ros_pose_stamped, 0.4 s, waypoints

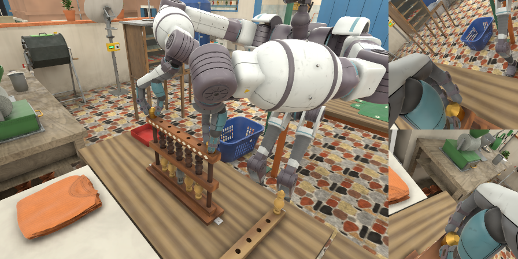R 789 -229 282, 0 0 -100, 31 -95 0, 21, tips 28 35 153, 33 76 154, 9 75 153. L 819 73 285, -1 2 -100, 70 72 1, 20, tips 16 -38 152, 35 -77 154, 7 -79 154. Base. Camera 1247 395 623, -65 -59 -49, -67 74 0
right_pose: {position: {x: 0.7886, y: -0.2293, z: 0.2816}, orientation: {x: 0.987, y: 0.159, z: -0.003, w: 0.002}}
right_gripper: {position: 0.0210}
right_thumb: {thumb_x: 0.0275, thumb_y: 0.0345, thumb_z: 0.1528}
right_index: {index_x: 0.0331, index_y: 0.0765, index_z: 0.1541}
right_middle: {middle_x: 0.0086, middle_y: 0.0753, middle_z: 0.1533}
left_pose: {position: {x: 0.8192, y: 0.0735, z: 0.2849}, orientation: {x: -0.376, y: -0.927, z: -0.006, w: 0.005}}
left_gripper: {position: 0.0199}
left_thumb: {thumb_x: 0.0160, thumb_y: -0.0378, thumb_z: 0.1519}
left_index: {index_x: 0.0349, index_y: -0.0769, index_z: 0.1540}
left_middle: {middle_x: 0.0072, middle_y: -0.0793, middle_z: 0.1541}
base: {forward: 0.0000, left: 0.0000, turn_left: 0.000}

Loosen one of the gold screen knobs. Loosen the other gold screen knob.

right_pose: {position: {x: 0.7884, y: -0.2300, z: 0.2824}, orientation: {x: 0.838, y: 0.546, z: -0.002, w: -0.002}}
right_gripper: {position: 0.0049}
right_thumb: {thumb_x: 0.0224, thumb_y: 0.0712, thumb_z: 0.1385}
right_index: {index_x: 0.0304, index_y: 0.0550, index_z: 0.1467}
right_middle: {middle_x: 0.0078, middle_y: 0.0584, middle_z: 0.1456}
left_pose: {position: {x: 0.8204, y: 0.0728, z: 0.2841}, orientation: {x: 0.036, y: -0.999, z: -0.003, w: 0.001}}
left_gripper: {position: 0.0058}
left_thumb: {thumb_x: 0.0267, thumb_y: -0.0659, thumb_z: 0.1423}
left_index: {index_x: 0.0312, index_y: -0.0625, index_z: 0.1493}
left_middle: {middle_x: 0.0083, middle_y: -0.0634, middle_z: 0.1479}
base: {forward: -0.0001, left: 0.0001, turn_left: -0.001}
